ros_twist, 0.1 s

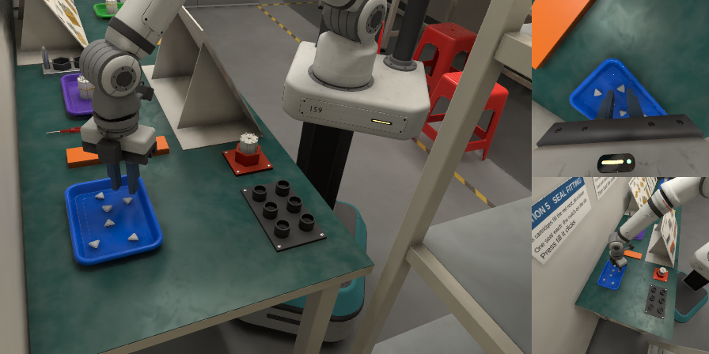R 553 -342 45, 0 -1 -100, 2 100 -1, 21. Camera 1114 -19 579, -77 -10 -62, -20 97 10

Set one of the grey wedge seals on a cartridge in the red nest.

twist: {linear: {x: 0.003, y: 0.005, z: -0.055}, angular: {x: 0.00, y: 0.00, z: -0.04}}
gripper: {position: 0.022}
